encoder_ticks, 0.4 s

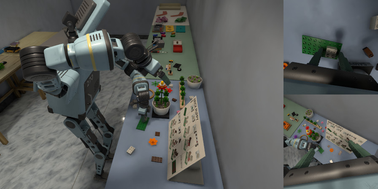R joints -13 142 35 88 -31 57 -24, 526 -245 1332, 40 41 -82, 71 -70 0, 110. L joints 63 8 -78 81 -128 89 -121, 417 -4 810, 0 1 -100, 17 99 1, 52. Torso joints 502. Base. Camera 570 -888 1753, -14 76 -63, 99 16 -3
1896,3663,2446,3051,1697,2699,1777,110,2770,2142,1160,2968,589,3066,674,52,502,0,0,2048

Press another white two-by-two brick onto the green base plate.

1894,3663,2446,3050,1697,2698,1777,110,2764,2172,1201,3030,603,3123,741,52,502,0,0,2048
